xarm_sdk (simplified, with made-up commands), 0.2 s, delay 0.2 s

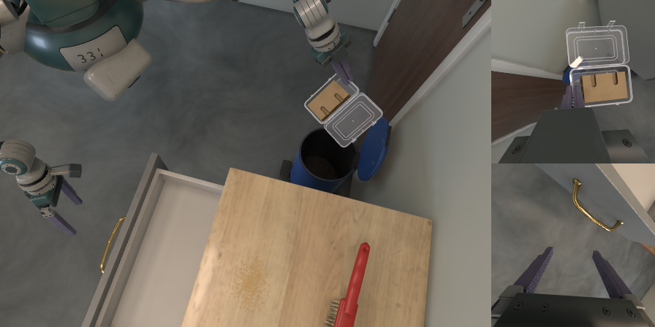R 318 -254 806, 34 -6 -94, 88 -32 34, 80. L 374 512 925, 40 40 -83, 11 -91 -39, 1. Camera 683 42 1643, -31 17 -94, 49 87 0
right.set_servo_cartesian([318.1, -253.7, 806.2, 160.2, -3.1, 71.0])
right.set_gripper_position(850)
left.set_servo_cartesian([374.3, 511.7, 924.9, -154.7, -24.0, -4.3])
left.set_gripper_position(13)

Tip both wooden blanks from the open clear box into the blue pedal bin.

right.set_servo_cartesian([318.2, -253.6, 806.1, 160.1, -3.1, 71.0])
left.set_servo_cartesian([333.0, 587.1, 901.7, -146.3, -19.4, -19.1])
left.set_gripper_position(0)
